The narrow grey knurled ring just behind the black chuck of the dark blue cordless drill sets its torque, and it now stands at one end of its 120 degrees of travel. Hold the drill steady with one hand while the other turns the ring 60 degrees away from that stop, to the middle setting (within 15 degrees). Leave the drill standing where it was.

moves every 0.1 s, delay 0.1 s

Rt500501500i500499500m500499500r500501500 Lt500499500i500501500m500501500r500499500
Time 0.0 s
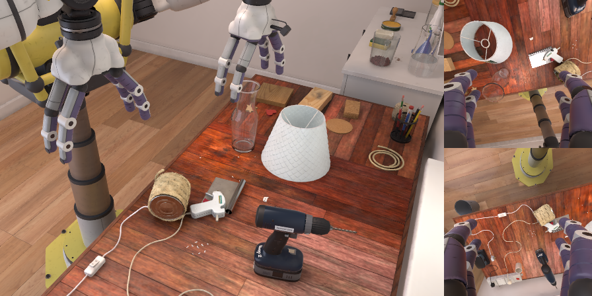C537 R432642459500600500564500577202t529383735i529616735m471616735r471384735e332576400 L528649541500600500436500423202t529617735i529383735m471383735r471617735e546586655

R503500499500499499500t500512500i500488500m500488500r500512500 L501500496t500488500i500512500m500512500r500488500
R508500498499499497500 L503500489500499499500
R517502495499498494500t500510499i500490499m500490499r500510499 L505500476500497497500t500490500i500511500m500511500r500489500
R527505492498496491500t500506499i500490499m500490499r500510499 L507501462499495495500t500494500i500511500m500511500r500489500
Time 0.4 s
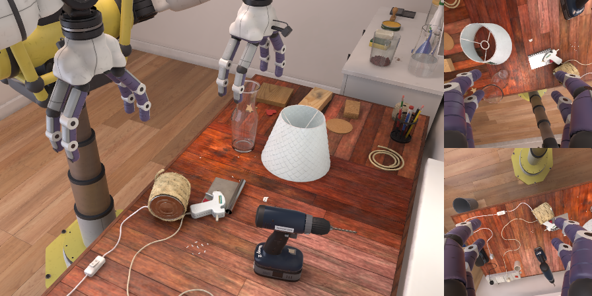C537 R436642459504600499562498578182t529396735i529604735m471604735r471396735e333577399 L530649536501600500438501422182t529604735i529396735m471396735r471604735e546585650

R534509490497494488500t500505500i500489500m500489500r500511500e502508497 L509501450498494494500t500495500i500511500m500511500r500489500
R538512489496494486500t500506500i500488500m500488500r500512500e499509496 L510502445498494493500t500495500i500511500m500511500r500489500
R539514490495494485500t500508500i500488500m500488500r500512500e498513494 L510503442498494492500t500493500i500511500m500511500r500489500
R539517489495493484500t500508500i500488500m500488500r500512500e497516493 L510503440497494491500t500492500i500511500m500511500r500489500
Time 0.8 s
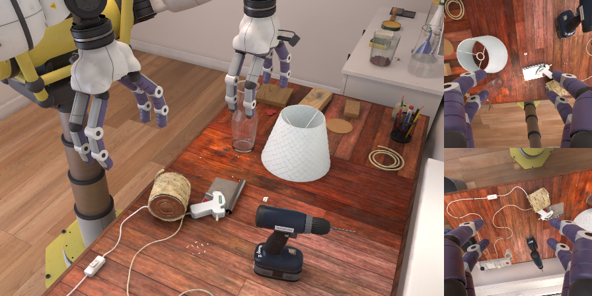C537 R451646455519598495555493583162t529403734i529591735m471591735r471409735e335580399 L534650516508600500445505417163t529598735i529409735m471409735r471591735e544582635

R539520489495493483500t500508500i500488500m500488500r500512500 L510505440496494491500t500492500i500511500m500511500r500489500
R538520489495494483500t500508500i500488500m500488500r500512500 L510505441495494491500t500491500i500511500m500511500r500489500
R537521490494494483500t500509500i500488500m500488500r500512500 L510506441495494490500t500491500i500511500m500511500r500489500e481496454
R537522490494494484500t500510500i500488500m500488500r500512500 L510507441495494490500t500491500i500511500m500511500r500489500e479498455
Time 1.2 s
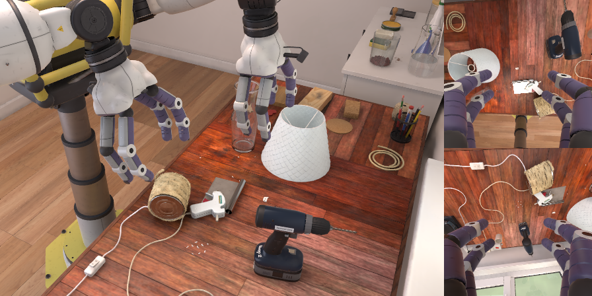C537 R471656449541591490544490589132t529416734i529574734m471574734r471426734e337589396 L540652487519598500455509411134t529584735i529425735m471424735r471576735e535580605

R537522490494494484500t500510500i500488500m500488500r500512500 L510508441494494491500t500491500i500512500m500512500r500488500e478501455
R536523490494494484500t500510500i500489500m500489500r500511500 L512510443494495491500t500490500i500512500m500512500r500488500
R536523491493494483500t500510500i500495500m500495500r500505500 L512512444494495490500t500490500i500512500m500512500r500488500
R536522490493495483500t500511500i500496500m500496500r500504500e499526493 L513514444494495490500t500491500i500511500m500511500r500489500
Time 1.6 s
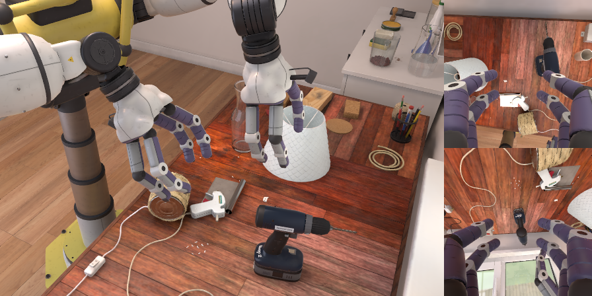C537 R489665445559579486533491594106t529429734i529561734m471561734r471439734e339599393 L545656462529596498465509407107t529572735i529439735m471439735r471561735e523583581

R536522490493495484500t500512500 L514516446494495490500t500489500i500505500m500505500r500495500
R536521491493495485500t500503500i500492500m500492500r500508500 L516518448493495490500t500489500i500504500m500504500r500496500
R533520492493496486500t500512499i500478497m500478497r500522497 L516519453493495491500t500488500
R529516492493496487500t500506499i500494499m500494499r500506499 L516520460494496491500t500497499i500508499m500508499r500492499
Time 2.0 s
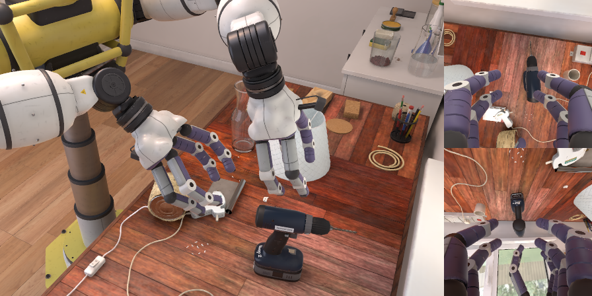C537 R503673441572567484526495596091t529438734i529555734m471555734r471445734e342606392 L551663442537593497473507404089t529560735i529445735m471445735r471555735e512590565

R524513494495497489500t500501501i500508501m500508501r500492501 L515518469495498492500t500488498i500521496m500522496r500478496
R519510496496498491500t500496501 L512515477495498493500t500498500i500499500m500499500r500501500
R513507498497498493500 L510511484495499494500
R509504499498499495500 L507508490
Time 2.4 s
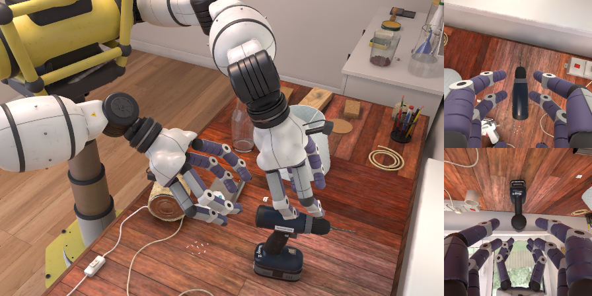C537 R514678439582555483521500598091t529442735i529558735m471558735r471442735e346618391 L558671430544590495479505402076t529553735i529451734m471451734r471549734e499601550

R504502499499500497500 L505504495498500497500
L502501498
hold
hold
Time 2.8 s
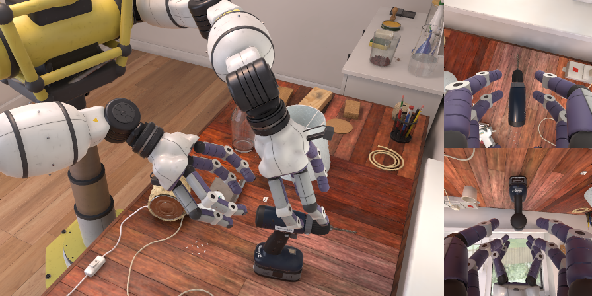C537 R515678438583553482521500598091t529441735i529558735m471558735r471442735e346620391 L559672428546589494479504402081t529554735i529447735m471447735r471553735e499602549

R501501500
R505503499 L502503500
R509505499t500506500i500494500m500494500r500506500e507498502 L503506500t500495500i500505500m500505500r500495500
R515509498t500503499i500495499m500495499r500505499e512502503 L506511500
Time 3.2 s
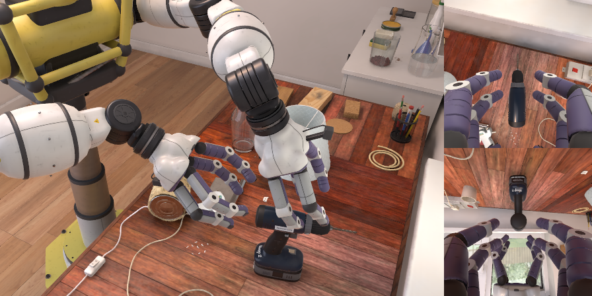C537 R517679438583553482521500598091t529442735i529558735m471558735r471442735e347621391 L559672428546588493479504402081t529553735i529447735m471447735r471553735e499602550

R520512496t500513498i500481497m500481497r500519497e516507504 L508515501t500495500i500505500m500505500r500495500
R523513496t500505500i500495500m500495500r500505500e518508505 L509515500t500495500i500505500m500505500r500495500
R521514496t500504501i500498501m500498501r500502501 L508517500t500499500i500501500m500501500r500499500
R520512495t500506499i500492499m500492499r500508499 L508515498t500492498i500512498m500512498r500488498
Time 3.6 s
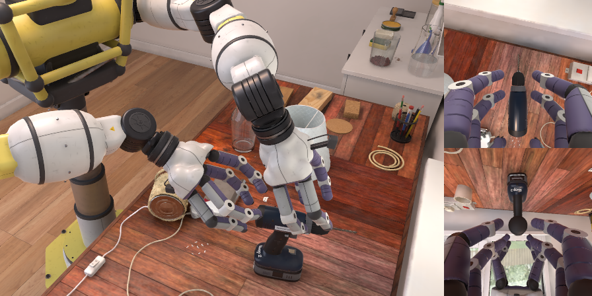C537 R527685437583553482521500598071t529451734i529547734m471547734r471453734e355623394 L563680429546589494479504402067t529546735i529454735m471454735r471547735e500606549

R519511495t500501500i500501500m500501500r500499500 L507513498t500498500i500503500m500503500r500497500
R515509497 L505510499t500490498i500513497m500513497r500487497
R511507498t500504501i500496501m500496501r500504501 L504508500t500496501i500503501m500503501r500496501
R507504498t500511501i500489501m500489501r500511501 L503505500t500491501i500503501m500503501
